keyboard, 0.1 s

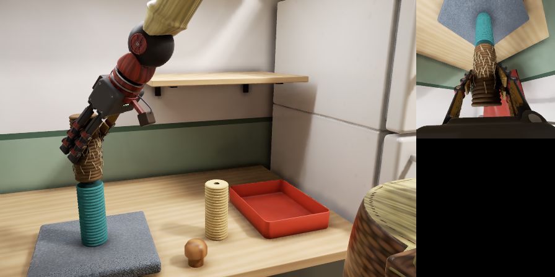R -268 191 716, -60 75 28, -42 0 -91, 55. Camera 445, 0 24 97, 100 0 0

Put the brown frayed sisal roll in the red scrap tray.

> d1 r20 x14
